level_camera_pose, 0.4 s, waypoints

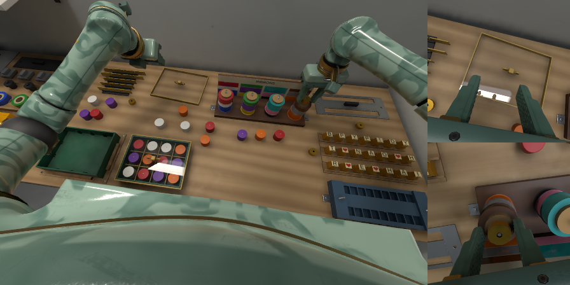R 319 456 387, -1 100 -1, -100 -1 3, 37. L -199 387 485, 9 82 57, 99 -1 -14, 47. Base. Camera 568, 0 90 43, 100 0 0
R580614347499600499400499503037 L450597371509582557599499486047 B500500500

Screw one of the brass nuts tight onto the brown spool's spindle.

R580614347500600499435499424037
